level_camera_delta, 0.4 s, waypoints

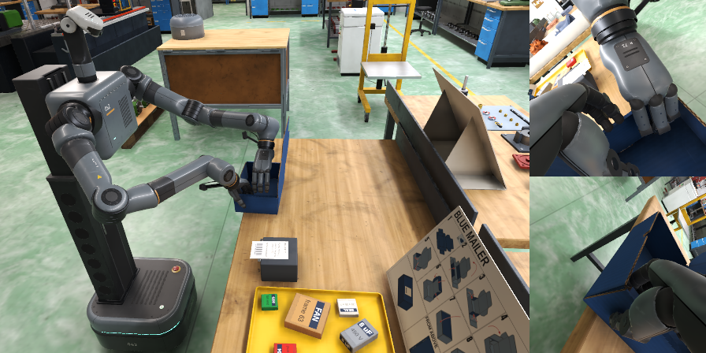R -110 800 1077, 29 95 -13, 15 9 98, 4, tips 16 48 121, 25 68 124, 6 68 124, -14 67 120. L -46 738 1123, -3 100 1, 13 0 99, 55, tips 17 -11 124, 27 -82 125, 6 -83 125, -16 -83 121. Base. Camera 843, -2 53 85, 100 4 0

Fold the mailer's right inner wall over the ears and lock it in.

R500503499500500500496t504520490i500486496m500491497r500494498 L501512499500500500501t500500500i500500500m500500500r500500500 B500500500
